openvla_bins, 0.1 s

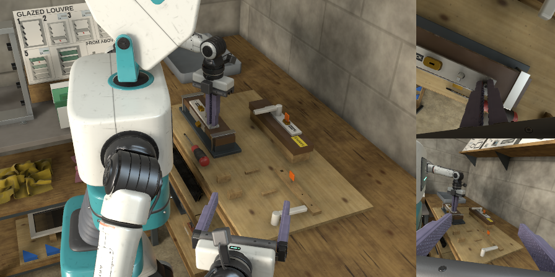R 80 128 927, 23 -48 85, 97 9 -22, 128. L 15 -58 1588, -1 83 56, 82 32 -48, 8. Base. Camera 933, 0 -83 -56

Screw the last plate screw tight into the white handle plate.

128 128 128 128 128 128 255 128 128 128 128 163 152 0 128 128 128
